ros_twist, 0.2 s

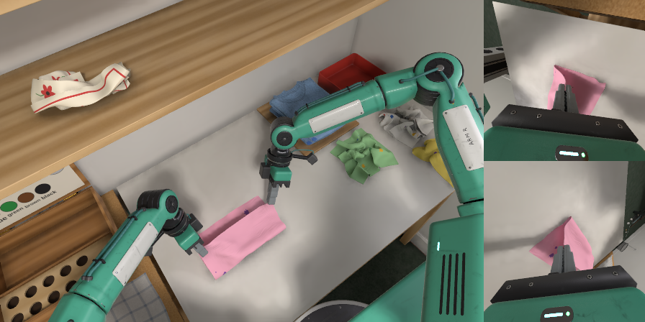R 516 5 81, -30 40 -87, -86 28 43, 1. L 493 246 81, -34 -20 -92, 93 5 -35, 2. Base. Camera 134 279 938, 52 -26 -81, -53 -84 -7

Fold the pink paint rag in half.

right_twist: {linear: {x: 0.095, y: 0.003, z: -0.068}, angular: {x: -0.18, y: 0.42, z: -0.25}}
right_gripper: {position: 0.000}
left_twist: {linear: {x: 0.086, y: 0.008, z: -0.070}, angular: {x: 0.02, y: 0.35, z: -0.04}}
left_gripper: {position: 0.000}
cmd_vel: {linear: {x: 0.000, y: 0.000}, angular: {z: 0.00}}
